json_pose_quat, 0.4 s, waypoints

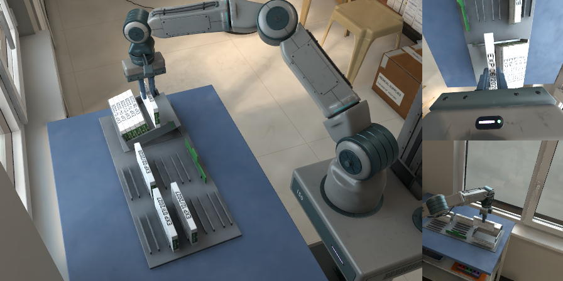R 496 -449 171, 0 -1 -100, 100 5 0, 15. Base. Camera 648 541 976, -23 -66 -71, -94 34 0
{"arm": {"position": [0.496, -0.449, 0.171], "rotation": [0.000, 0.690, 0.724, -0.004], "gripper": 0.015}, "base": [0.000, 0.000, 0.000]}

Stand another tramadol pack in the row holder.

{"arm": {"position": [0.501, -0.483, 0.160], "rotation": [0.003, 0.690, 0.724, -0.006], "gripper": 0.011}}
